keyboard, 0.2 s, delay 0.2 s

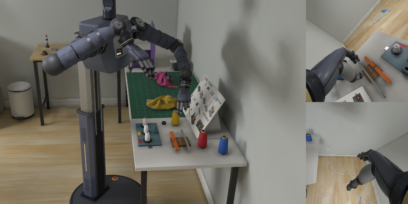R -39 544 1452, 0 100 0, 87 0 -49, 96, tips 15 -12 123, 21 106 124, 4 106 125, -13 107 122, -28 104 102. L 180 919 1848, 0 100 0, 15 0 99, 38, tips 15 -20 124, 24 -73 125, 7 -73 125, -10 -40 66, -21 -39 59. Base. Camera 1903, 1 42 91, 100 -2 0

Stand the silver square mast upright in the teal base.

L> d4 f13 w2 q11 x11
